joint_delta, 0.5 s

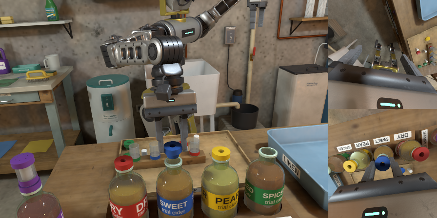R joints 85 75 -74 56 -103 88 28, 439 -647 237, 13 -15 -98, -74 -67 0, 40. L joints 136 34 -105 98 -51 97 -118, 383 128 427, 0 0 -100, 0 -100 0, 110. Torso joints 473. Base. Camera 717 -1050 529, -55 74 -38, 82 57 -5

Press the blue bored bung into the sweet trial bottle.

R481503497504508481504483 B500500500
